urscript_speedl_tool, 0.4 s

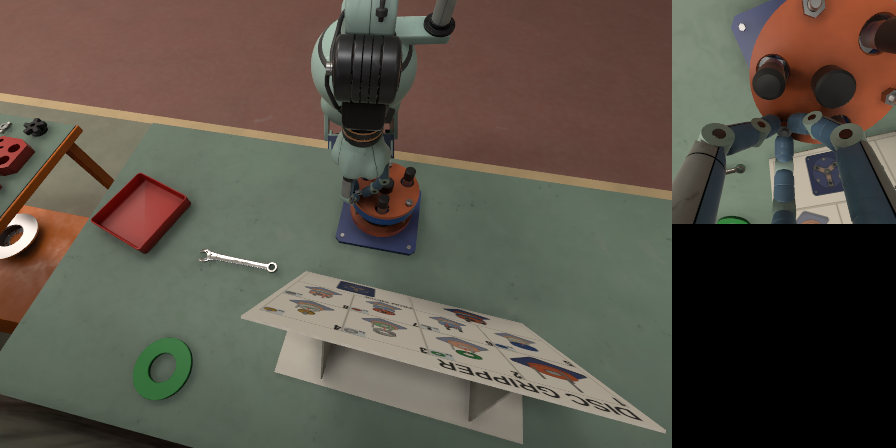R 32 492 337, 0 100 0, 49 0 -87, 9, tips 0 -12 146, 12 6 147, -11 7 146. Base. Camera 614, -2 88 48, 100 2 0

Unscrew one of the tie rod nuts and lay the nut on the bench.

speedl(in_tool([0.000, 0.000, 0.000, 0.00, 0.01, -1.96]), a=5)
rq_move(255)
set_thumb([0.000, 0.000, 0.000])
set_index([0.000, 0.000, 0.000])
set_middle([0.000, -0.003, -0.001])
set_base([0.000, 0.000, 0.000])
